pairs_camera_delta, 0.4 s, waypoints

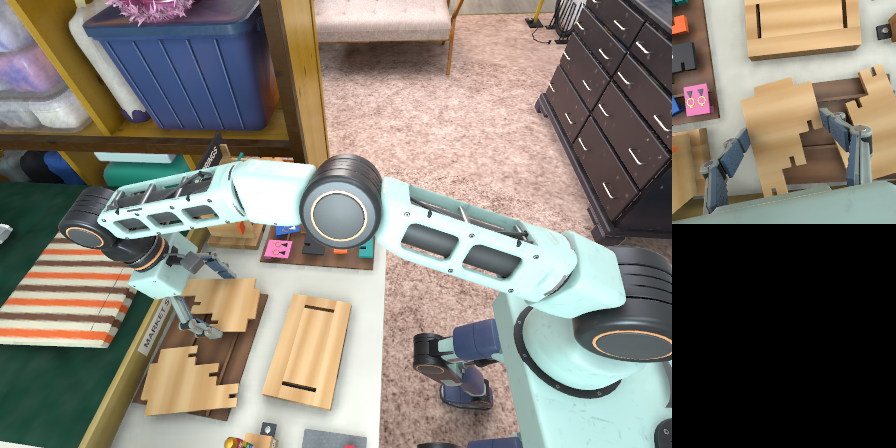R -229 158 662, 38 59 71, -3 77 -63, 112. Base. Camera 642, -7 -63 -77

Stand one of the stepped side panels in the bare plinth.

position x=+37 y=-6 z=-33 rotation rx=-20.1 ry=-13.5 rz=-4.7 grip=-11 | base forward=+0 left=+0 turn_left=+0.0
